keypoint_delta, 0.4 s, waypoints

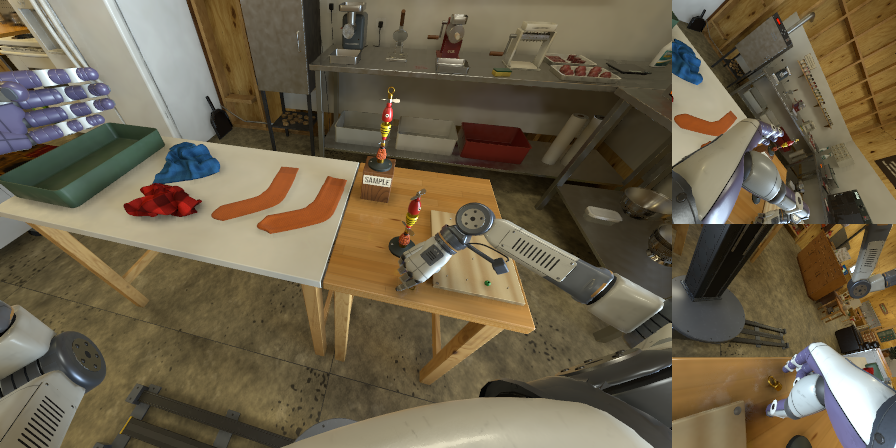R 194 568 334, -15 97 20, -81 0 -59, 34, tips 15 15 128, 14 84 128, 7 44 70, -10 41 62, -21 40 56. L -293 87 283, 97 -7 23, 22 -20 -96, 96, tips 15 12 123, 21 -106 124, 4 -106 125, -13 -107 122, -28 -104 102. Camera 1387, 0 73 69, 100 0 0

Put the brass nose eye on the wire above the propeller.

R500500500530500522470500478t500473495i501521495m500500505r500499503l500500503 L500500500
